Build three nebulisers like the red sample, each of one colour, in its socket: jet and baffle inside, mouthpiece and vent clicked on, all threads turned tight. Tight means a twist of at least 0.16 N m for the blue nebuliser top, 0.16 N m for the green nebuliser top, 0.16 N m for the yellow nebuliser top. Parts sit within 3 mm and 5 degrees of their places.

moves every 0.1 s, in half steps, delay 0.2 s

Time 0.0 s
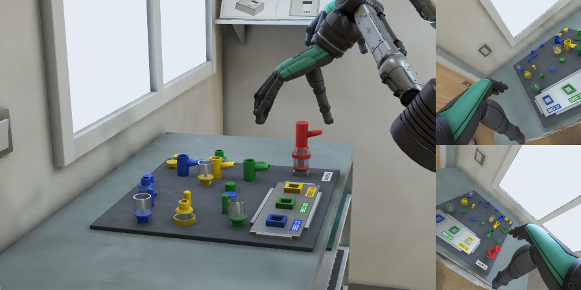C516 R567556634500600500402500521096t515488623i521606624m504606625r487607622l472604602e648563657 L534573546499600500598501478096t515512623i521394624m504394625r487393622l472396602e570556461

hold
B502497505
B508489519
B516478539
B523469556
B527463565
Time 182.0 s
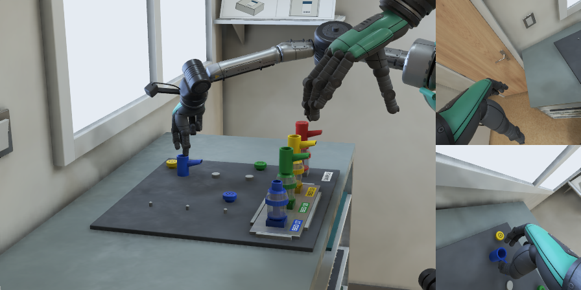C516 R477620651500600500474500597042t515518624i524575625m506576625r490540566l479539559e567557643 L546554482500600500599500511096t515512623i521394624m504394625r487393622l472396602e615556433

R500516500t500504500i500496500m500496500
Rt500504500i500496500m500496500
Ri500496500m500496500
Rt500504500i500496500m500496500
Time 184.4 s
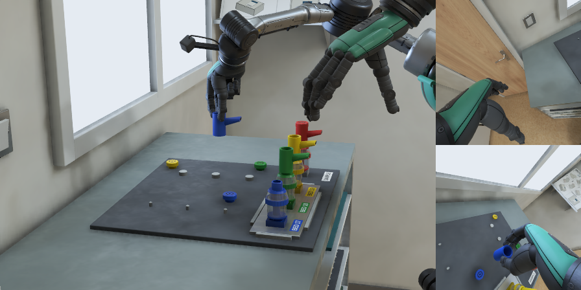C516 R503588607499600501474499597021t515529624i524565625m505566625r490542556l478542551e573535639 L546554482500600500599500511096t515512623i521394624m504394625r487393622l472396602e615556433

R571506383e499464434
R569508385e497470429
R566510388e500472424
R557510403e501478430
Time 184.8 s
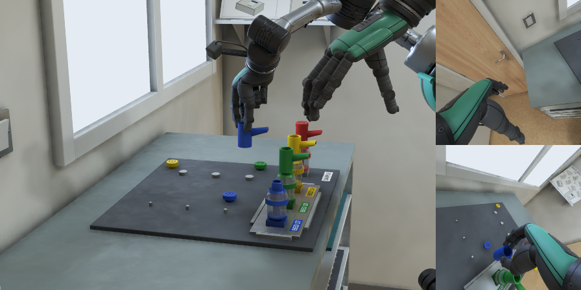C516 R517589585500600500474500597021t515529624i524565625m505566625r490543555l478542551e573528627 L546554482500600500599500511096t515512623i521394624m504394625r487393622l472396602e615557433

R544510426498500500500e502486446
R527508455
R512502479
hold
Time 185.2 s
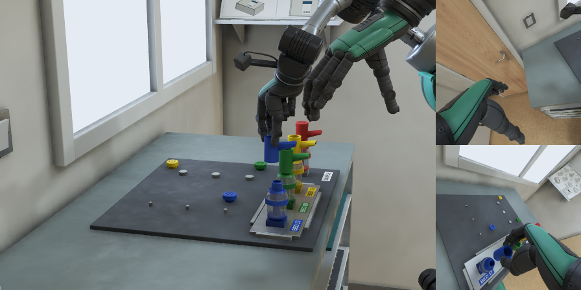C516 R528591567500600500474500597021t515529624i524565625m505566625r490543555l478542551e573525616 L546554482500600500599500511096t515512623i521394624m504394625r487393622l472396602e615556433

hold
hold
R500520504500512500500
R499540506502520498500
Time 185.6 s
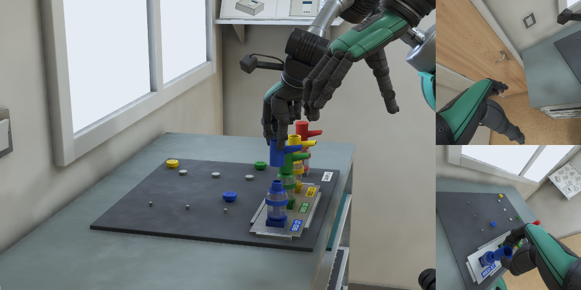C516 R528591566500600500474500597021t515529624i524565625m505566625r490543555l478542551e573525615 L546554482500600500599500511096t515512623i521394624m504394625r487393622l472396602e615556433

R499548506502520498500
R500540504502510500500t502525491
R500532502
R502524500
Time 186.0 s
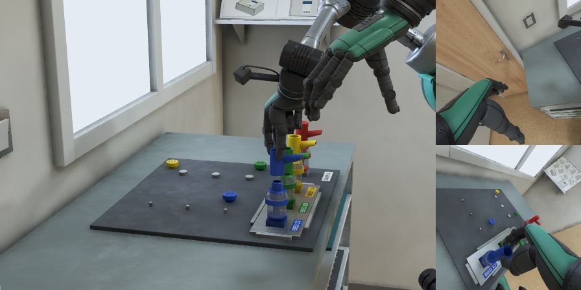C516 R528598567501600501485499599021t515529624i524565625m505566625r490543555l478542551e570529613 L546554482500600500599500511096t515512623i521394624m504394625r487393622l472396602e615556433

R502520500
R502522500
R500520500
hold
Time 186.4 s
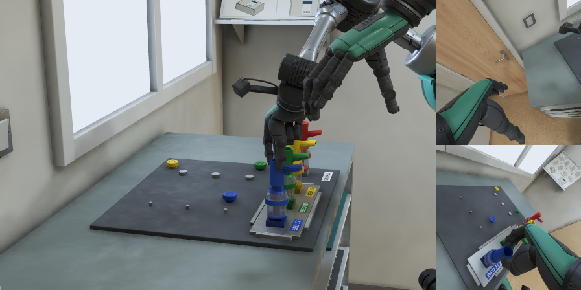C516 R528603567500600501485499599021t514529624i524565625m505566624r490543555l478542551e569530613 L546554482500600500599500511096t515512623i521394624m504394625r487393622l472396602e615556433

hold
R500506500t502513496i499493498m501493498
R500504500t501500500i500499500m500499500
Rt500499500i500501500m500501500
R500504500t500499500i500502500m499502500
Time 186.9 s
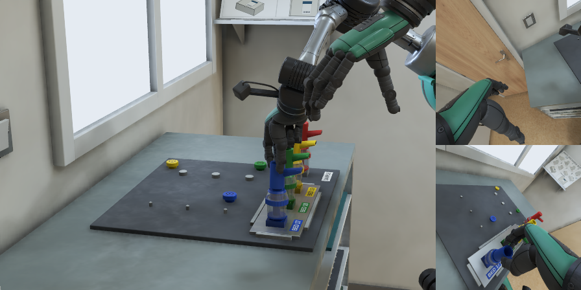C516 R528603567500600501485499599022t513528624i524565625m506566625r490543555l478542551e569530613 L546554482500600500599500511096t515512623i521394624m504394625r487393622l472396602e615556433

R500502500t500499500i500503500m500502500
Rt500498500i500503500m500503500
Rt501494500i500506500m500506500r500498504l500499503
Ri500504500m501505500
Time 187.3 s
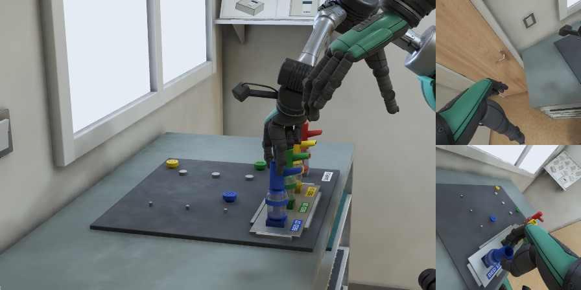C516 R528603567500600501485499599027t513526624i524568625m505569625r490543555l478542551e569530613 L546554482500600500599500511096t515512623i521394624m504394625r487393622l472396602e615556433

Ri500503500m501502500r500498507l501498506
R500488502t501496500i500505500m501503500r500500504l500499503
R500470500m500503501r500500504
R488454523500502500500r500500502l500500502
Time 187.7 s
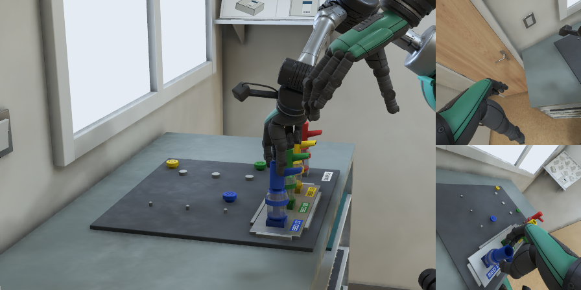C516 R528603567500600501485499599038t515520624i524573625m506574625r490541562l478540556e569530613 L546554482500600500599500511096t515512623i521394624m504394625r487393622l472396602e615556433

R465448561500506500500r500500502
R446456595500508500500r500500502
R436472610498508500500l501500502e512496560
R438502608500508500500r500499501
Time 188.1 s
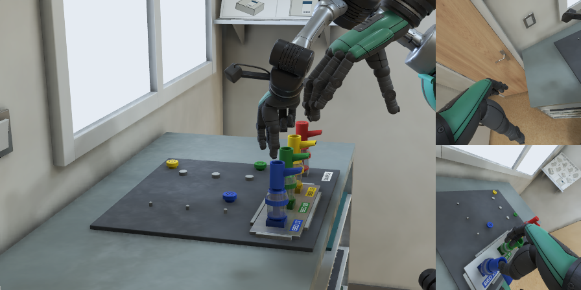C516 R521593580500600501489499599043t515518624i524576625m506576626r490541565l478540558e571528620 L546554482500600500599500511096t515512623i521394624m504394625r487393622l472396602e615556433

R443532599500508502500r500499501
R454568578500506502500
R466596557500504500500
R476612540502504500500
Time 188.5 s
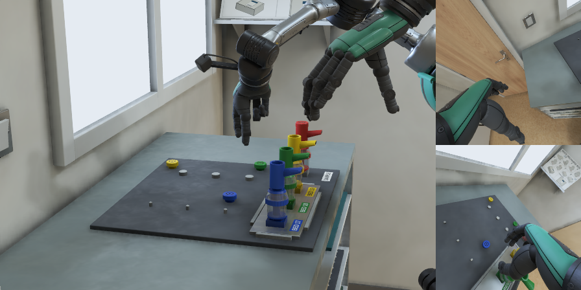C516 R511599596500600500493500600043t515518624i524576625m506576626r490540566l479540559e571532629 L546554482500600500599500511096t515512623i521394624m504394625r487393622l472396602e615556433

R480614532
R485598527e479556510
R490574521e486548515
R493546513500502502500e493530509
